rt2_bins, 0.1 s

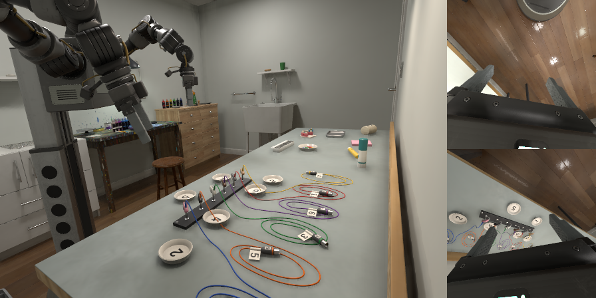R 373 -615 1011, 32 13 -94, -3 99 12, 110. L 519 -96 1051, 0 0 -100, 0 100 0, 110. Camera 451 -1240 1097, 18 96 -24, 98 -20 -6

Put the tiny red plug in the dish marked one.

0 135 125 122 129 121 133 0 128 128 128 128 128 128 0
